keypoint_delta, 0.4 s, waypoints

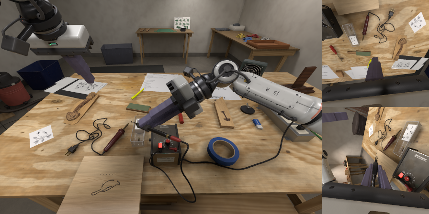R -46 286 271, -82 53 -20, 51 85 16, 18. L -237 198 395, 0 90 43, -100 0 -1, 0. Base. Head 0 39. Camera 469, 0 63 78, 100 0 0

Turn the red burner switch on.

R446511498528533476517496454 L474484514498500501498500501 B500500500 E500500
